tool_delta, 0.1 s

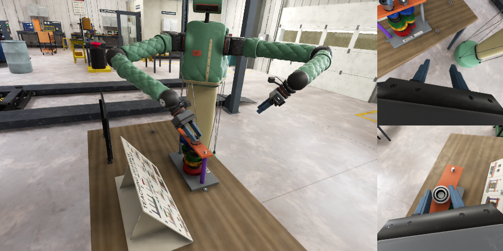R 60 431 791, 63 67 -41, -54 -1 -84, 42. L 381 342 949, -58 78 23, 36 -1 93, 50. Base. Camera 1395, 3 43 90, 100 -6 0

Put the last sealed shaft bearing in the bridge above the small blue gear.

R492501507514500487488 L500499500500500500500 B500500500
